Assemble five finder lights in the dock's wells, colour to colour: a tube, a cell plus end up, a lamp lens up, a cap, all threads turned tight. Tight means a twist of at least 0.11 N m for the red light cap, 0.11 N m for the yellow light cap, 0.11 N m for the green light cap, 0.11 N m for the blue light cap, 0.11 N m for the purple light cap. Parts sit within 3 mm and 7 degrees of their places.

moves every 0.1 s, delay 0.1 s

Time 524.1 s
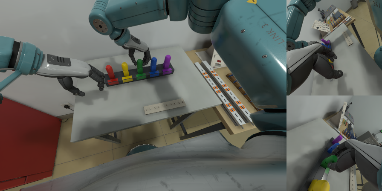C560 R498579347499600500599501515022t515529624i524565625m506566625e538513316 L459564297500600500412500452045t515483624i523423625m506423625e377518248

Rt500499500i500501500m500501500
Rt500499500i500502500m500502500
R500500500500498500500t500499500i500502500m500502500
R500500500500496500500t500498500i500503500m500503500
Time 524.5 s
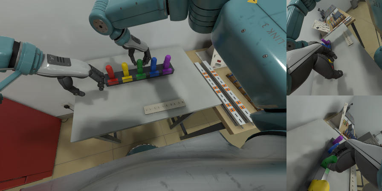C560 R498579347499600500598501517026t514526624i524567625m506568625e538513316 L459564297500600500412500452045t515483624i523423625m506423625e377518248

R500500500500484500500t501497500i500503500m500503500e506489499
R500500500500463500500m500502500
R501499500500447500500
R501499499500441500500t500499500
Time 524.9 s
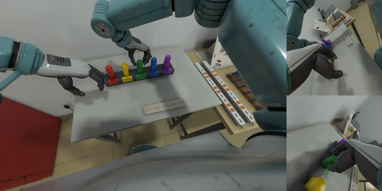C560 R498578347499600500580500560032t515524624i524570626m506571625e545507317 L459564298500600500412500452045t515483624i523423625m506423625e377518248

R500500499500440500500e545486502
R500500499499439500500
R501500500499439500500e554496499
R501501500499440501500
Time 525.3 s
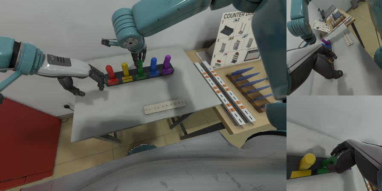C560 R498579347500600499515501599032t515523624i524570626m506571625e566503317 L459564298500600500412500452045t515483624i523423625m506423625e377518248

R500500500500443501500e550505495
R501500500500450501500
R501500501500455500500e526502494
R501501501499459500500
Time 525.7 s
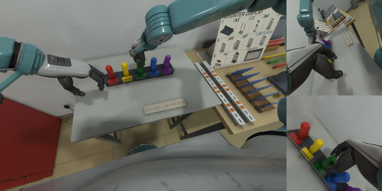C560 R498579347500600499441501581032t515523624i524570626m506571625e582505315 L459564298500600500412500452045t515483624i523423625m506423625e377518248

R500500501500463501500
R499500501500465501500e512524504
R500500501500465500500
R501501501500462500500
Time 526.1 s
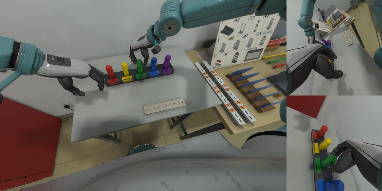C560 R498578347500600499406501533032t515523624i524570626m506571625e587513316 L459564298500600500412500452045t515483624i523423625m506423625e377518248

R500500500500460500500
R500500500500457500500
R499500500500450500500
R499501500500443500500e453518512
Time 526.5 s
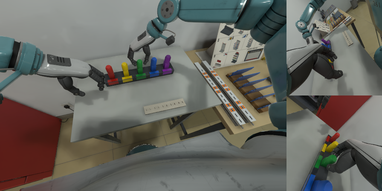C560 R499578347501600499402501481033t515523624i524570626m506571625e581526320 L459564298499600500412500452045t515483624i523423625m506423625e377518248

R499501500500439500500
R499500500501439500500
R499500500501439500500e426501498
R499499500501444499500
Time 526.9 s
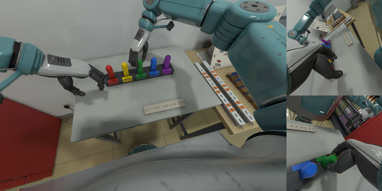C560 R498579347499600500460499408033t515523624i524570626m506571625e554529322 L459564298499600500412500452045t515483624i523423625m506423625e377518248

R499498500501466499500
R500499500501487498500
R502500501
hold
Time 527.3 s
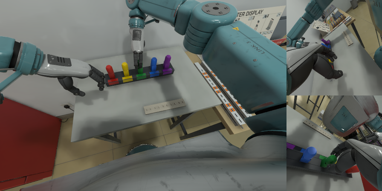C560 R498579347500600500490500401033t515523624i524570626m506571625e542529320 L458564298499600500412500452045t515483624i523423625m506423625e377518248

Rt500501500i500499500m500499500
R501500501500501500500t500505500i500494500m500495500
R501501500501502500500
Rt500505500i500494500m500495500
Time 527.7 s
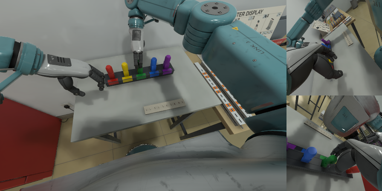C560 R498579347501600501489501401026t515526624i524567626m506567625e544529321 L459564298500600500412500452045t515483624i523423625m506423625e377518248

Rt500501500i500499500m500499500
R500500500500501500500t501510497i499495498m500496498
R500500501500502500500t502519494i498491497m500492496
R501500500500508500500t503524492i498488496m500489495
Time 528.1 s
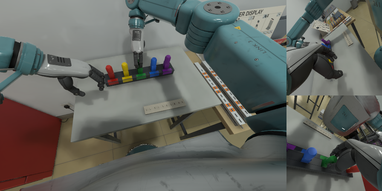C560 R498579347501600501487501401023t515527624i524565625m506566625e545529321 L459564298500600500412500452045t515483624i523423625m506423625e377518248

R500500500500516500500t502522493m500490496
R500500500500531500500m499489496e538499506
R501501500500546500500t502522493
R502500500500556500500e567496501
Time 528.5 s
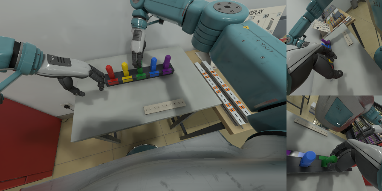C560 R498579347502600501456502410022t515528624i524565625m506566625e559529323 L459564298500600500412500452045t515483624i523423625m506423625e377518248

R501500500500559501500
R500501500500558501500e557487490
R500501500500555501500
R501500500500551501500e532474488
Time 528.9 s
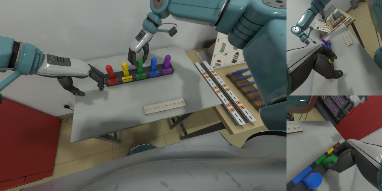C560 R499579347502600500404502471022t515529624i524565625m505566625e582524320 L459564298500600500412500452045t515483624i523423625m506423625e377518248

R500500500500544501500e518467489
R500500500500538501500
R500501500500536500500
R501501500500535500500e495474494
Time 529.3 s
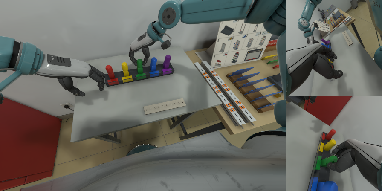C560 R499579347501600499405501532022t515529624i524565625m505566625e586510316 L459564298500600500412500452045t515483624i523423625m506423625e377518248

R500501500500535500500e493486498
R500501500500535500500
R500501501500541500500
R500501501500548500500e471491504
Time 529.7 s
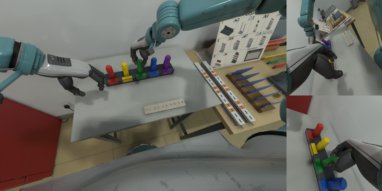C560 R499579347501600499432501574022t515529624i524565625m505566625e582506316 L459564298500600500412500452045t515483624i523423625m506423625e377518248

R500501501500554500500
R500500501500557500500e451493504
R500500501500559500500
R500500500501559499500
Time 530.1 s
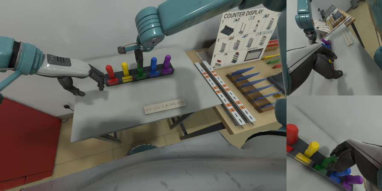C560 R499578347499600499514502599022t515529624i524565625m505566625e564502317 L459564297499600500412500452045t515483624i523423625m506423625e377518248

R499501500501559499500e448507499
R499501500500559499500
R500500500500559500500
R500500500501558500500e462519497
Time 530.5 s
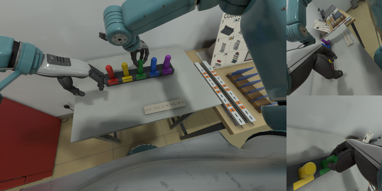C560 R498579347498600499584502554022t515529624i524565625m505566625e545508317 L459564298499600500412500452045t515483624i523423625m506423625e377518248

R500500500501545499500
R500500500500523499500
hold
hold
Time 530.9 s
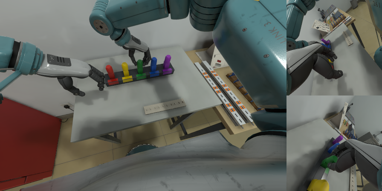C560 R498579347499600500599501515022t515529624i524565625m505566625e537512316 L459564297500600500412500452045t515483624i523423625m506423625e377518248

hold
R500500501501499500500t501516495i499491498m500492497
R501500501500498500500t500506499i500497499m500497499
R501500500t500499500i500501500m500501500
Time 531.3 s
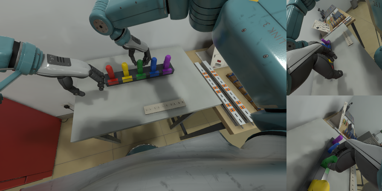C560 R498579347499600500599501517022t515528624i524565625m505566625e538512316 L459564297500600500412500452045t515483624i523423625m506423625e377518248

R500500500500499500500t500499500
R500500500501497500500t500499500i499502500m500502500
R500500500500491500500t500498500i500502500m500502500
R500500500500472500500t500497500i500504500m500504500
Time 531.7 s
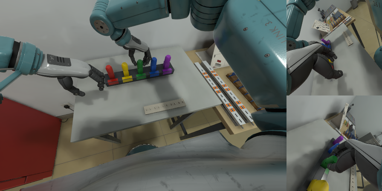C560 R498579347499600500597501523027t514526624i524567625m505568625e539511316 L459564297500600500412500452045t515483624i523423625m506423625e377518248

R500500500500452500500i500503500m500502500e526482502
R501500499500441500500
R501500499500440500500e544484502
R500501500500440500500
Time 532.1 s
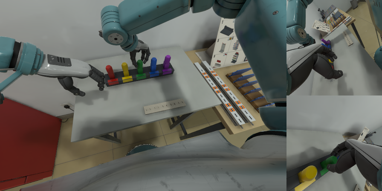C560 R498579347499600500554501584032t514523624i524570625m506571625e553504317 L458564298500600500412500452045t515483624i523423625m506423625e377518248

R500500500499440500500e552492499
R501500499499440500500
R501500499499441500500e552504496
R501501500500447501500t501500500
